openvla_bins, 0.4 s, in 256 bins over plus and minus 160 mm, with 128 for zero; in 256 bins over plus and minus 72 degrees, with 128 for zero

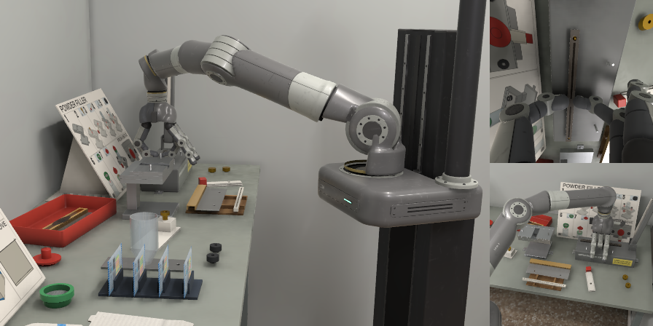R -259 -14 1944, 2 98 22, 100 -1 -5, 6, tips 0 -16 157, 30 107 171, 0 13 159, -30 105 171. Base. Camera 493, 2 -98 -22

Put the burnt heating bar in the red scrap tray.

128 119 125 128 128 128 0 128 128 128 128 125 129 128 128 128 128 123 131 128 128 128
